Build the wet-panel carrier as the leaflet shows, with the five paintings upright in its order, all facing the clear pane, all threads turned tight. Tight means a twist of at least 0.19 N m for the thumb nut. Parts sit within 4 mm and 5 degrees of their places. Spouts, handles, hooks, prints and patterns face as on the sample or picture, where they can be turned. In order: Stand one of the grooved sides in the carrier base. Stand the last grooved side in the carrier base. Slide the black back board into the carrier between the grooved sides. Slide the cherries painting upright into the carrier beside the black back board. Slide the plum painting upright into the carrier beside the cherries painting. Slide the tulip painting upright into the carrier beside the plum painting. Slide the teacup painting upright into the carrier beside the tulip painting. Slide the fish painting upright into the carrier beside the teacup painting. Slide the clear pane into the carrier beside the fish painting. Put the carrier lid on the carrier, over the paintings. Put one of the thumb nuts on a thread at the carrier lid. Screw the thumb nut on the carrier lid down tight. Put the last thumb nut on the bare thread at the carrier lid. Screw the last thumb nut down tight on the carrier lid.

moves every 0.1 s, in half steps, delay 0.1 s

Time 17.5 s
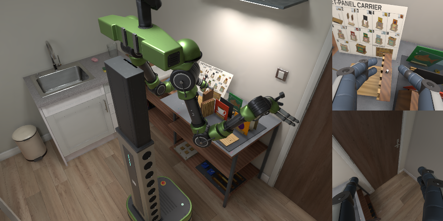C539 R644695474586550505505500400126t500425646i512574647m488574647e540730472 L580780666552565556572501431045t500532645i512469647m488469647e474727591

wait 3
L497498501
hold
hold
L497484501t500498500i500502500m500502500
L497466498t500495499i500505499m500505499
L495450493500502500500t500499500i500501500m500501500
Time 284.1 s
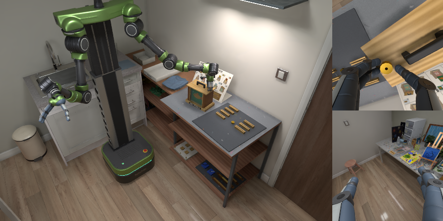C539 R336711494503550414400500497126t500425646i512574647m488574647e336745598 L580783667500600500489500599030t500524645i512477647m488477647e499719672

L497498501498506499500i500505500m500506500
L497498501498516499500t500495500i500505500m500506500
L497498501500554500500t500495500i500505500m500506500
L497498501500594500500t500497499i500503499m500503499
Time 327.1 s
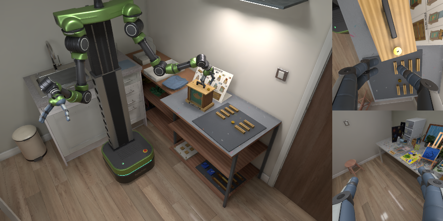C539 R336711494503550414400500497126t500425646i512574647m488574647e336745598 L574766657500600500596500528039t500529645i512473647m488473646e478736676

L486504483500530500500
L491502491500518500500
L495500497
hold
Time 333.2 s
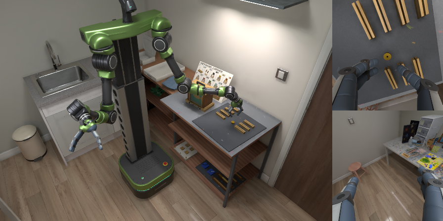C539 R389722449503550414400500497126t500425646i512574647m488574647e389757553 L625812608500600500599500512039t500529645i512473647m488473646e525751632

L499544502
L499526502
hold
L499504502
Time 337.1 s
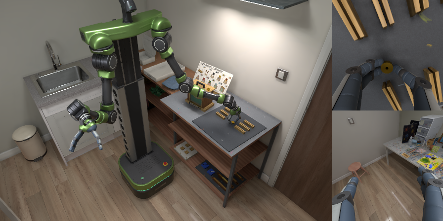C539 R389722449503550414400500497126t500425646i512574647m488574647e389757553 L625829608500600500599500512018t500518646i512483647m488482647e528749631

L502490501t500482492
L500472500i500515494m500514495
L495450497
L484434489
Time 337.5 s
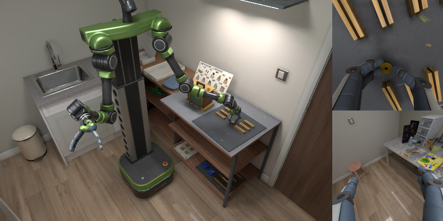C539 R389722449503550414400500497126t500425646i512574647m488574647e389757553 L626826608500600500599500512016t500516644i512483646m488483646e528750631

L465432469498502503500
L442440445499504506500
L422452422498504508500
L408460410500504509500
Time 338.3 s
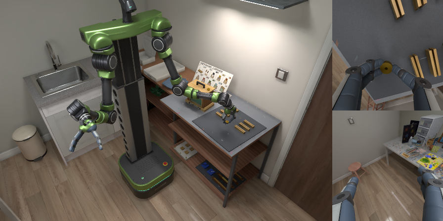C539 R389722449503550414400500497126t500425646i512574647m488574647e389757553 L606811589494600499599506509016t500516644i512483646m488483646e515754629

L392468410498504508500
L392468410500504509500
L390468414
L390468414502502505500
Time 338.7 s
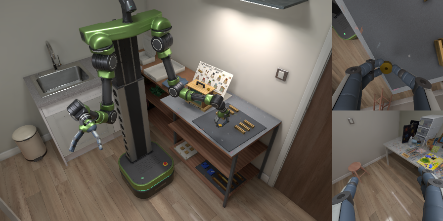C539 R389722449503550414400500497126t500425646i512574647m488574647e389757553 L589806574490600499599510507016t500516644i512483646m488483646e509756627

L389468415502502505500
L388470417
L388470417
L387470419501500503500
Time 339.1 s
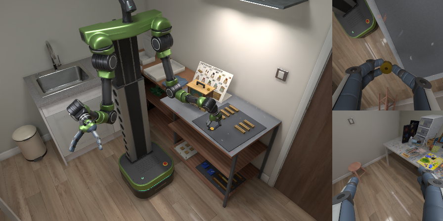C539 R389722449503550414400500497126t500425646i512574647m488574647e389757553 L569801559488599500599512506016t500516644i512483646m488483646e503756623

L385468418501500503500
L385470420503500504500
L385470420
L385470420
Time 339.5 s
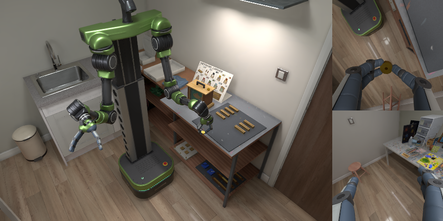C539 R389722449503550414400500497126t500425646i512574647m488574647e389757553 L552797547487599501599513506016t500516644i512483646m488483646e500756619

L385470420502500501500
L384468421
L385468422
L384468424501500498500
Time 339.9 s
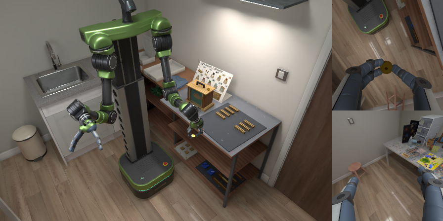C539 R389722449503550414400500497126t500425646i512574647m488574647e389757553 L531791532487599502599513506016t500516644i512483646m488483646e496753609

L384470424t500484494i500516494
L382468425502500497500
L382468425499500497500
L380466428500500496500
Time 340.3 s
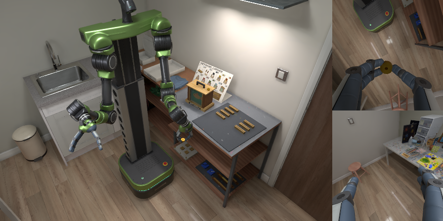C539 R389723449503550414400500497126t500425646i512574647m488574647e389757553 L512787519489599503599511506016t500516645i512484646m488483646e490748599

L379466430498500495500
L378466432
L378466436498498495500
L377464438497498494500
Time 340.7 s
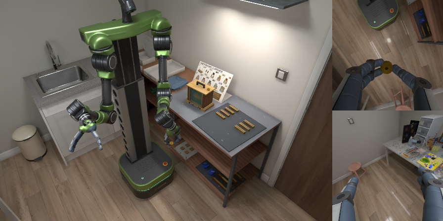C539 R389723449503550414400500497126t500425646i512574647m488574647e389757553 L493782508492600503599508506016t500517645i512484646m488483646e482742588

L376464440497498494500
L375462442497498494500
L375464444497500494500
L379464446497500494500
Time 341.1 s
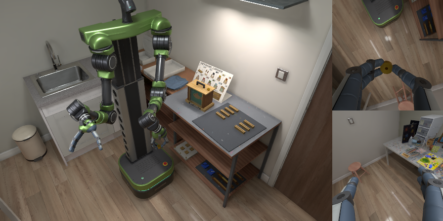C539 R389723449503550414400500497126t500425646i512574647m488574647e389757553 L475777499495600502600505507016t500517645i512484646m488483646e475735581

L395468455497500494500
L418474466
L444482481497500496500
L471490491
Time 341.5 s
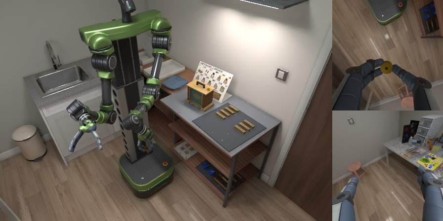C539 R388723449503550414400500497126t500425646i512574647m488574647e389757553 L456772490499600501600500507016t500517645i512484646m488483646e463721571

L488494498498500499500
hold
hold
hold
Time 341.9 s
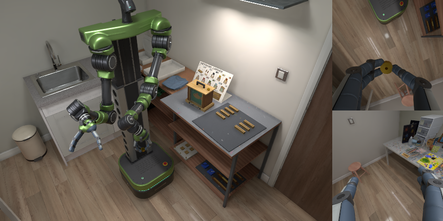C539 R389722449503550414400500497126t500425646i512574647m488574647e389757553 L454771489500600500600500507016t500517645i512484646m488483646e462719570

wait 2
L502498505
hold
L503498506
hold
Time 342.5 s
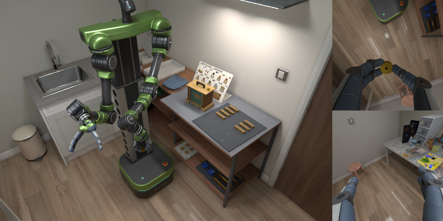C539 R389723449503550414400500497126t500425646i512574647m488574647e389757553 L454771489500600500600500507016t500517645i512484646m488483646e462720571

hold
hold
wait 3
B499500503
B497500510
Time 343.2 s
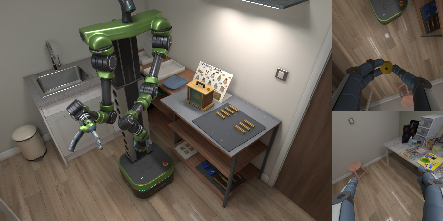C539 R389723449503550414400500497126t500425646i512574647m488574647e389757553 L454771489500600500600500507016t500517645i512484646m488483646e462720571

B495500522
Li500516493 B492500534
B489500545
B486499555
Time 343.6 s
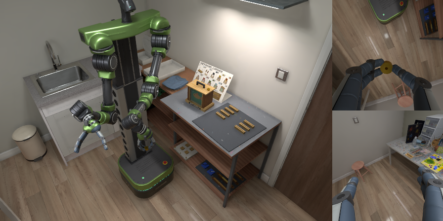C539 R398723448508550414400500491126t500425646i512574647m488574647e392757553 L461771492500600500599500513016t500517645i512484646m488483646e465720574

B484499563
B483499570
B482499575
B481499579
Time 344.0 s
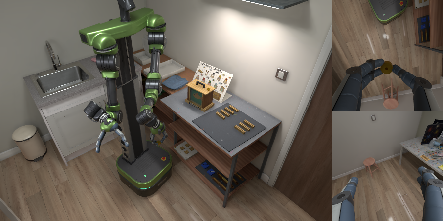C539 R426723451523550417404500473126t500425646i512574647m488574647e402757552 L480771505500600500595500531016t500517645i512484646m488483646e469720586

B480499580
B480499580
B481499577
B482499573
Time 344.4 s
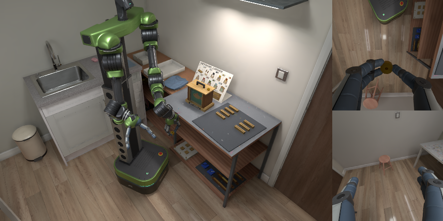C539 R462723461542550424413500451126t500425646i512574647m488574647e414757554 L502771526500600500585500552016t500517645i512484646m488483646e472720603

B484499568
B485499561
B487499552
B490499541
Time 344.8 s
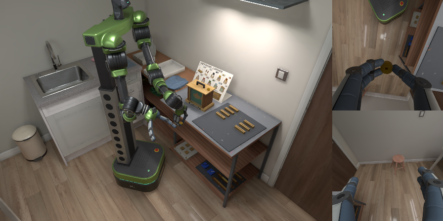C539 R493722478558550435425500433126t500425646i512574647m488574647e427757558 L517771551500600500572500570016t500517645i512484646m488483646e471720619

B493500530
B496500519
B498500509
B500502508
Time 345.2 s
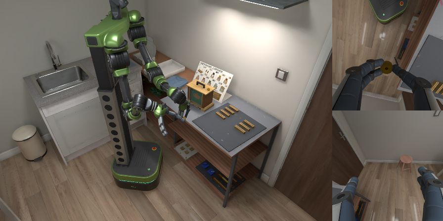C539 R503722485563550440431500428126t500425646i512574647m488574647e430757560 L521771560500600500566500575016t500517645i512484646m488483646e470720624

B502505516
B504509528
B505512539
B505515550
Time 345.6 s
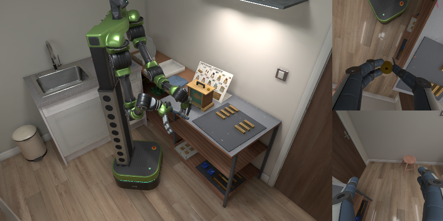C539 R513723493566550444435500424126t500425646i512574647m488574647e438757565 L527771568500600500561500579016t500517645i512484646m488483646e473720632

B506517559
B507519566
B508521572
B508523577
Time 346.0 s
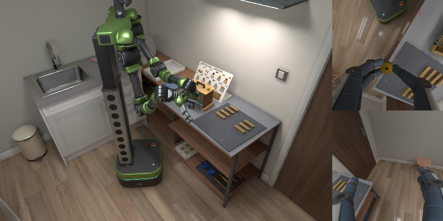C539 R538722518574550455448500415126t500425646i512574647m488574647e450757575 L540771594500600500549500587016t500517645i512484646m488483646e476720646

B508524579
B508524580
B508523580
B508523577
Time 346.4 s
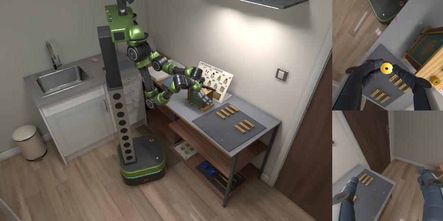C539 R570723566583550475472500404126t500425646i512574647m488574647e473757602 L552771641500600500524500597016t500517645i512484646m488483646e477720678

B507522573
B507520567
B506517559
B505514550
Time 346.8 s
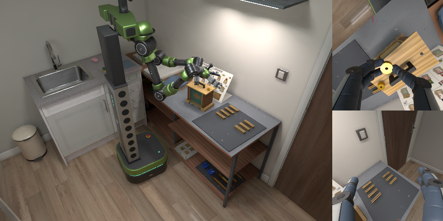C539 R586722611586550493492500400126t500425646i512574647m488574647e483757624 L553771680500600500504500600016t500517645i512484646m488483646e472720699

B504512541
B504509530
B503505518
hold
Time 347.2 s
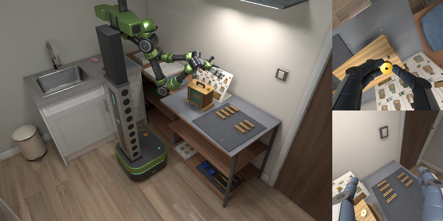C539 R591722635586550503503500400126t500425646i512574647m488574647e486757635 L550771700500600500493500600016t500517645i512484646m488483646e469720709

hold
hold
R496498500
hold
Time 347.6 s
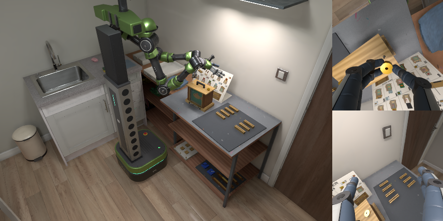C539 R591723635586550503504500400126t500425646i512574647m488574647e486757635 L550771700500600500492500600016t500517645i512484646m488483646e469720709

L495498504
hold
hold
hold
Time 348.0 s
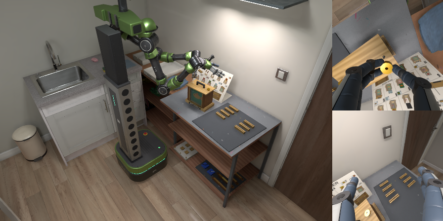C539 R591722636586550503504500400126t500425646i512574647m488574647e486757635 L550771701500600500492500600016t500517645i512484646m488483646e469720709

hold
hold
hold
L496498500
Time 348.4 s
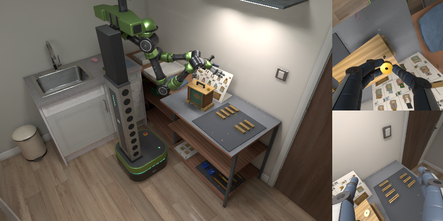C539 R591723636586550503504500400126t500425646i512574647m488574647e486757635 L550771701500600500492500600016t500517645i512484646m488483646e469720709

L495506493
L494514485
L494522485500502500500
L493524492
